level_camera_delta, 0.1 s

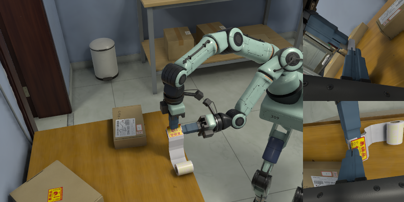R 40 740 844, -2 100 7, 28 7 -96, 0. L 68 775 850, -96 -2 -27, -15 88 45, 0. Camera 875, -3 60 80, 100 6 0

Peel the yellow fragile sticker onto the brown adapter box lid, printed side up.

R502503496507500502499 L500500500500501500499
